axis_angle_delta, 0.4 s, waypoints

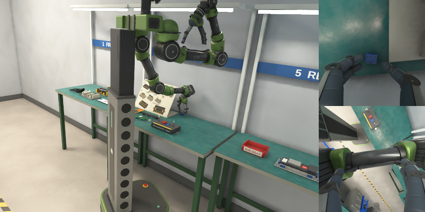R 266 -213 1504, 0 0 -100, 100 0 0, 126, tips 0 -75 146, 12 74 147, -12 74 147. L 575 329 837, 0 0 -100, -24 97 0, 41, tips 0 30 145, 12 -28 147, -12 -28 146. Base. Camera -536 -1426 1572, 42 85 -32, 90 -42 6

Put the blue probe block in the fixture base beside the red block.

right position: 0.0 0.0 0.0
left position: 0.0 0.0 -2.0; rotation: -0.02 0.12 0.99 0.5; thumb: 0.0 0.0 0.0; index: 0.0 0.0 0.0; middle: 0.0 0.0 0.0
base: 0.0 0.0 0.0
